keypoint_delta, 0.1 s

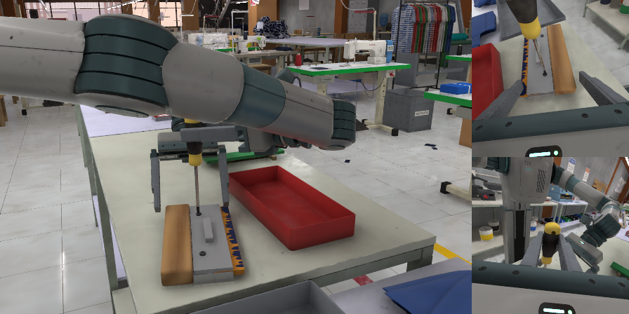R -83 195 747, -90 14 41, 41 -2 91, 33. L -98 351 778, 10 64 -76, -99 1 -13, 128. Base. Camera 389, -1 31 95, 100 2 0

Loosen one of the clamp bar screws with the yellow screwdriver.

R499509500515501530488502471 L500501500501500500501500500 B500500500
